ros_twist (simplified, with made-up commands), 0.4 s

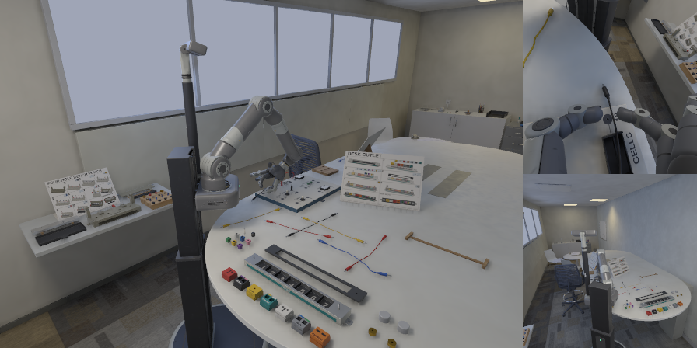R 301 275 61, -70 -16 -69, -41 89 22, 21, tips 0 -23 158, 30 124 157, 0 21 160, -30 125 157. Base. Camera 197 -1453 798, 5 94 -35, 100 -7 -2

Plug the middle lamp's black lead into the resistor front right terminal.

twist: {linear: {x: -0.047, y: -0.019, z: -0.021}, angular: {x: 0.05, y: -0.36, z: 0.21}}
gripper: {position: 0.021}
thumb: {thumb_x: 0.000, thumb_y: 0.000, thumb_z: 0.000}
index: {index_x: 0.000, index_y: 0.000, index_z: 0.000}
middle: {middle_x: 0.000, middle_y: 0.000, middle_z: 0.000}
ring: {ring_x: 0.000, ring_y: 0.000, ring_z: 0.000}
cmd_vel: {linear: {x: 0.000, y: 0.000}, angular: {z: 0.000}}
